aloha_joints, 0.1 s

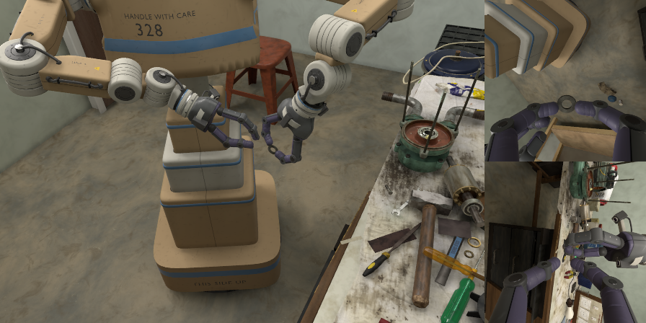R joints 83 5 -105 102 -13 -28 92, 366 174 174, 27 83 -48, 17 45 88, 13, tips 0 -15 146, 0 15 147. L joints 96 47 -97 98 -70 26 1, 372 222 144, -17 -45 -87, 77 49 -40, 20, tips 0 21 130, 0 -16 131. Torso joints 431. Camera 1045 195 738, -73 -5 -68, 1 100 -8
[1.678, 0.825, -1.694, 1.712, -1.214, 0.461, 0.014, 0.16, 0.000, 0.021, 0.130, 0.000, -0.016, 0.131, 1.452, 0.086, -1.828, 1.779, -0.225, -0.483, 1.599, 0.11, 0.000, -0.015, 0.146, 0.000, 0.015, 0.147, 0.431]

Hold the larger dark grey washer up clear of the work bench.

[1.678, 0.825, -1.694, 1.712, -1.214, 0.461, 0.013, 0.04, 0.000, 0.017, 0.129, 0.000, -0.010, 0.129, 1.416, 0.020, -1.833, 1.672, -0.207, -0.454, 1.571, 0.11, 0.000, -0.015, 0.146, 0.000, 0.015, 0.147, 0.431]
